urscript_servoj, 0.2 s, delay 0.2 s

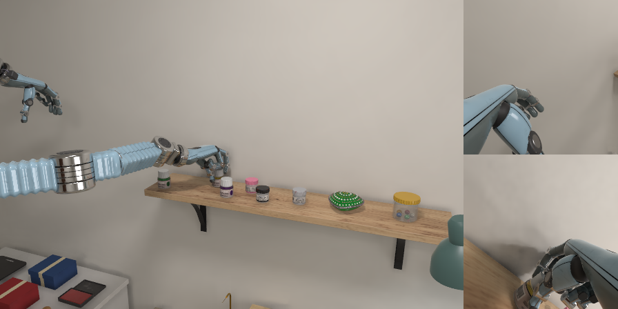R joints 72 67 -74 49 -136 28 -133, 732 -557 1374, 25 -30 -92, 89 -31 34, 33, tips 16 64 127, 26 114 127, 7 114 127, -10 63 59, -22 62 51. L joints 101 33 -48 92 58 -106 68, 532 -44 1570, 0 0 -100, -100 0 0, 108, tips 16 -23 126, 25 -155 127, 6 -155 127, -11 -156 122, -28 -156 103. Torso joints 695. Camera -445 -1109 1824, 88 37 -28, 39 -92 -1
servoj([1.2507, 1.1734, -1.2934, 0.8569, -2.3766, 0.4852, -2.3190]) # right
rq_move(177) # right
set_thumb([0.016, 0.064, 0.127]) # right
set_index([0.026, 0.114, 0.127]) # right
set_middle([0.007, 0.114, 0.127]) # right
set_ring([-0.010, 0.063, 0.059]) # right
set_little([-0.022, 0.062, 0.051]) # right
servoj([1.7712, 0.5824, -0.8296, 1.6124, 1.0088, -1.8556, 1.1941]) # left
rq_move(0) # left
set_thumb([0.016, -0.023, 0.126]) # left
set_index([0.025, -0.155, 0.127]) # left
set_middle([0.006, -0.155, 0.127]) # left
set_ring([-0.011, -0.156, 0.122]) # left
set_little([-0.028, -0.156, 0.103]) # left
set_torso([0.695])

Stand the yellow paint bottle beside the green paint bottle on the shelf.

servoj([1.2627, 1.1953, -1.2914, 0.8964, -2.3773, 0.5118, -2.3151]) # right
rq_move(212) # right
set_thumb([0.017, 0.071, 0.126]) # right
set_index([0.025, 0.109, 0.126]) # right
set_middle([0.007, 0.110, 0.126]) # right
set_ring([-0.010, 0.064, 0.058]) # right
set_little([-0.021, 0.062, 0.051]) # right
servoj([1.7710, 0.5836, -0.8287, 1.6156, 1.0095, -1.8570, 1.1956]) # left
